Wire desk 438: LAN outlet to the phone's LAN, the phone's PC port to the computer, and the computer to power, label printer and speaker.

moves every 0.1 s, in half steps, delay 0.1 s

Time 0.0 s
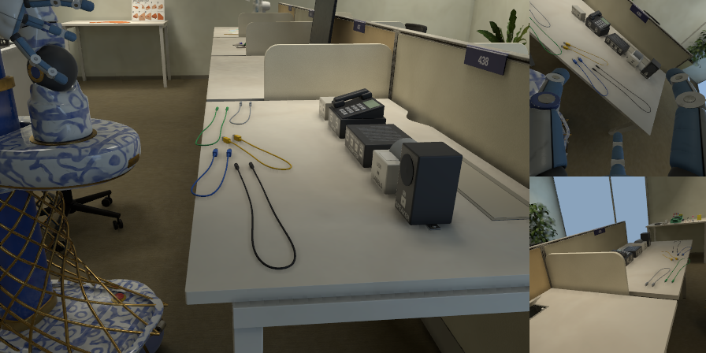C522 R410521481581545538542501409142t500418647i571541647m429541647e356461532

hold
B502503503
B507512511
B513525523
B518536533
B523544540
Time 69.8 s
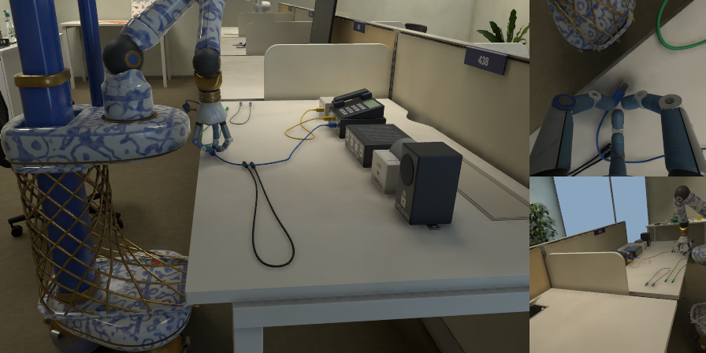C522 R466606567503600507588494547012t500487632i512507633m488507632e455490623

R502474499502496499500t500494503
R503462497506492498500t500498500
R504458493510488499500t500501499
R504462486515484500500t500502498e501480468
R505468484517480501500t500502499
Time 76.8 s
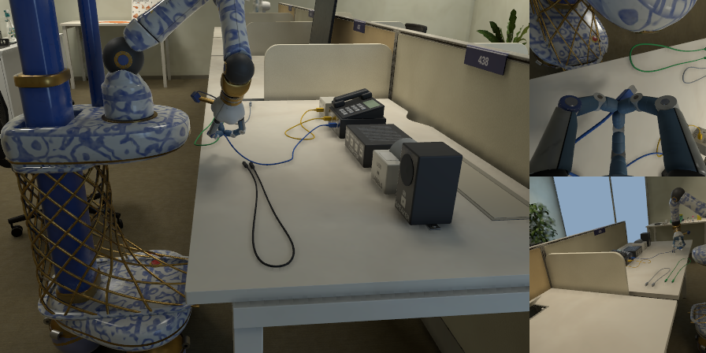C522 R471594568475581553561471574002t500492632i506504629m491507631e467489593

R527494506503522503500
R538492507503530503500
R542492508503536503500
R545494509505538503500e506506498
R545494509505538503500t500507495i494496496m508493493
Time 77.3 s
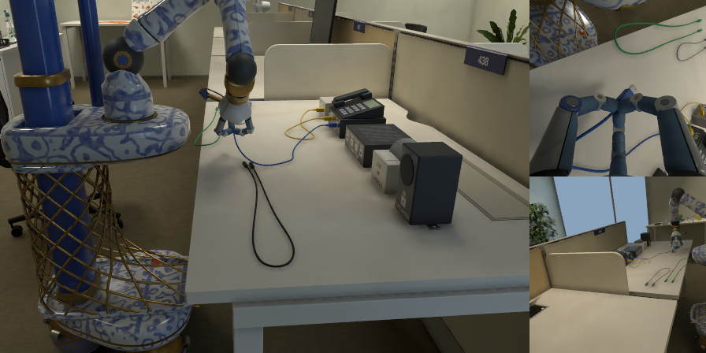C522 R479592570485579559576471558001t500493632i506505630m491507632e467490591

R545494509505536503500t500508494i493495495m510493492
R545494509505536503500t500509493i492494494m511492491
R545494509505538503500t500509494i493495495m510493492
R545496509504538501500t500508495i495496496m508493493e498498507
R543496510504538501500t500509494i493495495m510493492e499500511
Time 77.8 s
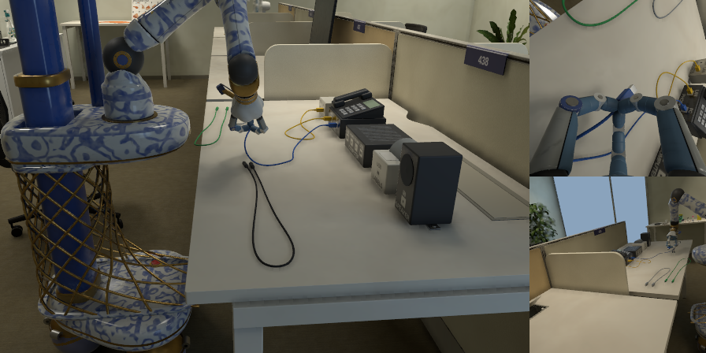C522 R492591573505576564592472526001t500493633i506504630m491507632e468490591

R545498511504536501500t500510493i492494494m511492491
R545498511504536501500t500511492i491493492m512491489
R545500511504538501500t500510493i492494494m511491491
R545500511504538501500t500511492i490493492m513491489
R545500511502538501500
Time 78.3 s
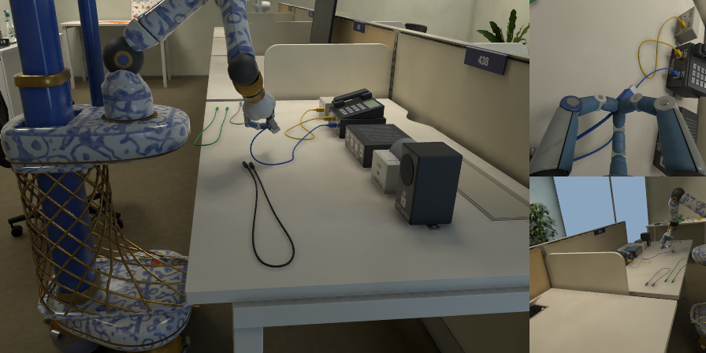C522 R505590576526574562596474491001t500493633i506505630m491507632e467490593

R546504513502538501500e493498525
R546506513502538501500e496502526
R548508513502536501500e496502526
R548510513502538499500
R548512515502538499500
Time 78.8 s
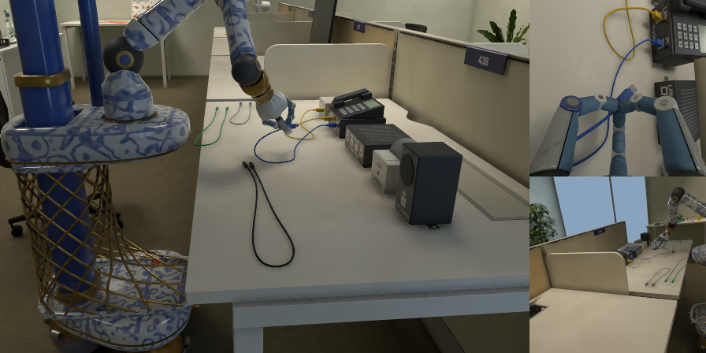C522 R519592580545573551587476458001t500493633i506505630m491507633e466489599

R548512515502538501500
R550514512502538501500
R550516514502536501500
R550516514501534502500
R552516511500532500500
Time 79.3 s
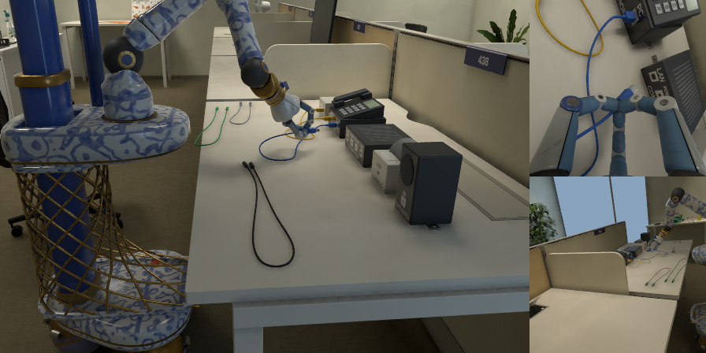C522 R532595583558573536569479431001t500493633i506505630m491507633e465491607

R547516511500526500500e505522530
R542514508500520500500
R540514507501514498500
R535514504501512498500
R521508502
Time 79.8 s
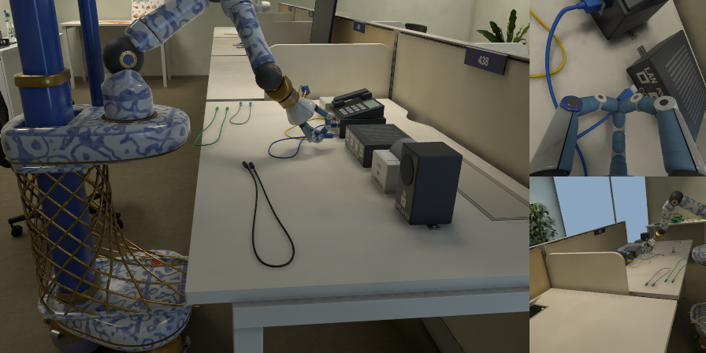C522 R546600586565573522550480416001t500493633i506505630m491507633e466496613

Rt500508494i494495495m509493492
hold
hold
R500500500
R502500501
R507498502500502500500
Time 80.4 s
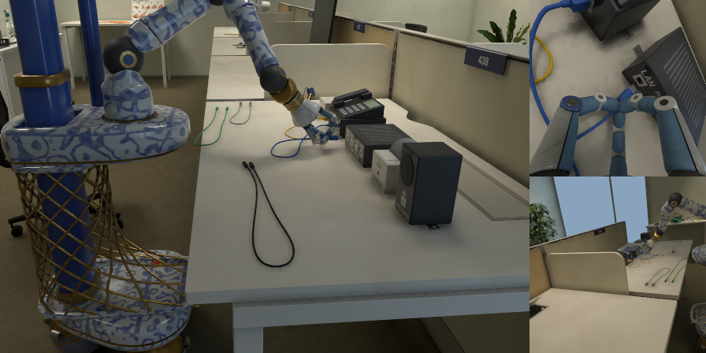C522 R549601586566572520547480414001t500493633i506505630m491507633e467498613

R509498503
R509498503
R509498501
R509498501499502498500
R509500501
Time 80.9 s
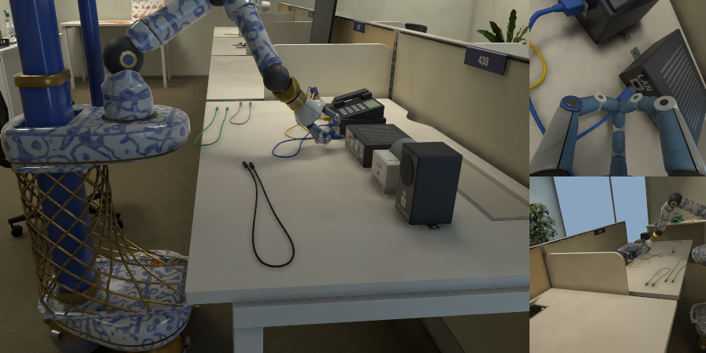C522 R551600586566572519546480414001t500493633i506505630m491507633e467498613

R508504500
R508504498
R508504498
R508500500
R509498501
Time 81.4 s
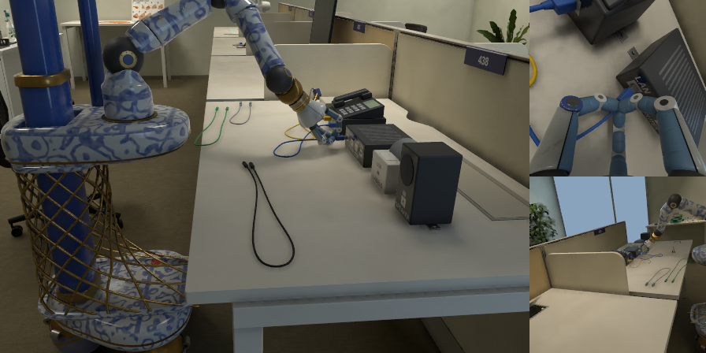C522 R553601586567572518546480413001t500493633i506505630m491507633e469500613

R509498501i493495495m510492492
Rt500510493i492494494m511492491
Ri491493493m512491490
Rt500511492i490493492m513491489
R502500501t500514489i487491488m516489485
R507500504t500521481i479486477m524484473
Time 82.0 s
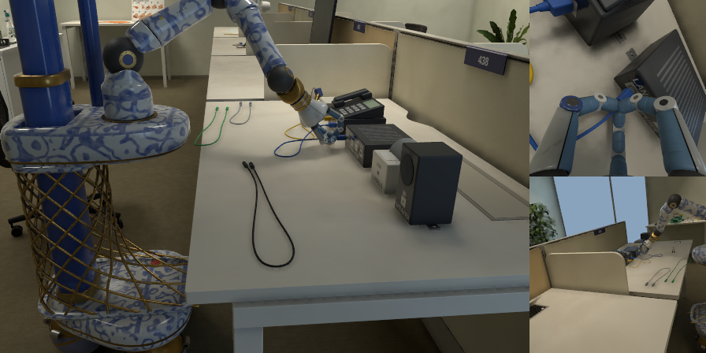C522 R555601586567572518546480413001t500493633i506505630m491507633e469500613

R512498505t500525475i474484467m529481463
R516498504t500526474m529481462
R522498504500500500500
R524500503i475483468m530481462
R521500502
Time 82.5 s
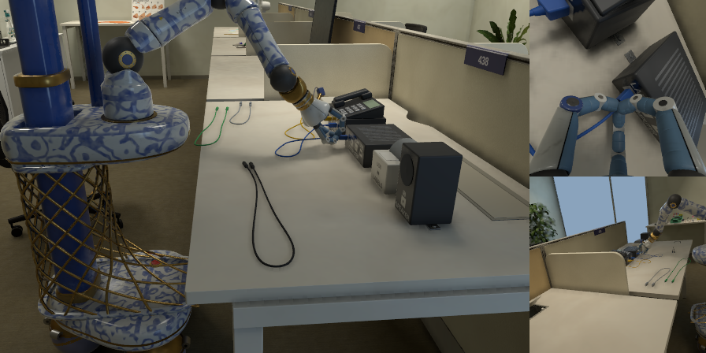C522 R556601587566573518546480413001t500493633i504505629m491507632e469500613

R520500504
hold
R514500504
R507500502
R501500502
R496500501
